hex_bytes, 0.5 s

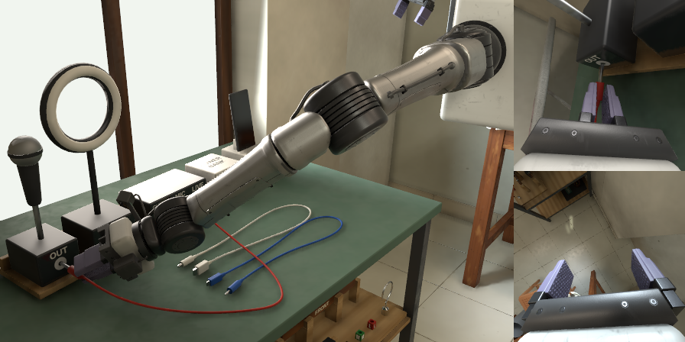R 504 170 1765, -43 90 -9, -46 -13 88, 94. L -286 477 735, -91 39 -14, 31 87 39, 13. Base. Camera 529, 0 38 93, 100 0 0

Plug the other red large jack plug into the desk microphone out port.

8008008008008008000008B9808894800800800FF2800800800
